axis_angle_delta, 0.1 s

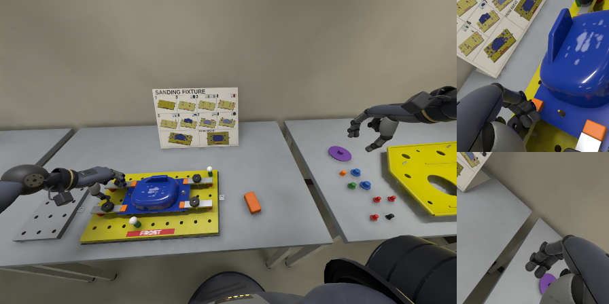R 361 -469 303, 0 0 -100, 100 -9 0, 44, tips 15 17 124, 24 77 125, 6 76 125, -10 40 66, -21 39 60. L 512 317 89, 0 0 -100, -70 71 0, 39, tips 15 -19 124, 23 -74 125, 7 -73 125, -10 -40 66, -21 -39 59. Base. Head -14 46. Camera 128 -19 600, 67 -16 -72, -24 -97 0

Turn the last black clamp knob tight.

right position: 0.0 0.0 0.0; gripper: 4.4; thumb: 0.0 -0.1 0.0; index: 0.0 0.0 0.0; middle: 0.0 0.1 0.0; ring: 0.0 -0.1 -0.1; little: 0.0 0.0 0.0
left position: 0.1 2.0 0.0; rotation: -0.12 0.82 0.56 0.2; gripper: 3.8; thumb: 0.0 0.0 0.0; index: 0.0 0.0 0.0; middle: 0.0 0.3 -0.1; ring: 0.0 0.0 0.0; little: 0.0 0.0 0.0
base: 0.0 0.0 0.0
head: 0.1 0.1
